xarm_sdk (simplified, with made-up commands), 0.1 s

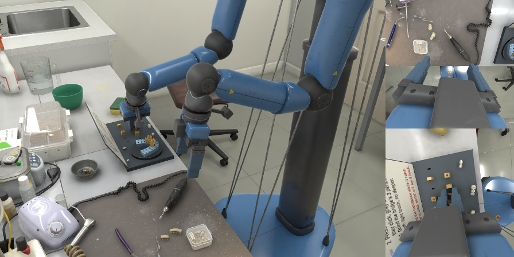R 491 -268 38, -1 -42 -91, -100 2 1, 13. L 482 157 164, 17 -3 -98, -19 -98 0, 94. Base. Camera 795 811 716, -38 -76 -53, -89 45 -1
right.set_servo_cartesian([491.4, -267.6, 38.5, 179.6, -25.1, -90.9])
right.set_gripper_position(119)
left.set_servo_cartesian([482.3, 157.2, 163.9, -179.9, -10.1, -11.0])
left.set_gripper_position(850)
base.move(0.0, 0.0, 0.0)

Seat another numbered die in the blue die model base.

right.set_servo_cartesian([491.5, -267.6, 55.1, 179.7, -25.1, -91.0])
right.set_gripper_position(78)
left.set_servo_cartesian([482.4, 157.1, 163.9, -180.0, -10.0, -10.9])
base.move(0.1, 0.1, 0.0)
